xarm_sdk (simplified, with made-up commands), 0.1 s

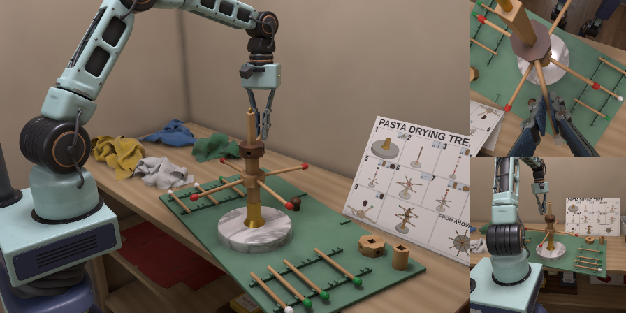R 562 9 267, -11 -9 -99, -63 77 0, 8. Base. Camera -174 -966 700, 51 77 -38, 82 -57 -5
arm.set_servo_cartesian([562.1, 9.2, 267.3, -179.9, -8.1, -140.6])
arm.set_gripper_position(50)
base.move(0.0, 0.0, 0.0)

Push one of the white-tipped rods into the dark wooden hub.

arm.set_servo_cartesian([555.3, 4.1, 266.6, -180.0, -8.2, -140.6])
arm.set_gripper_position(0)
base.move(-0.1, 0.0, 0.0)
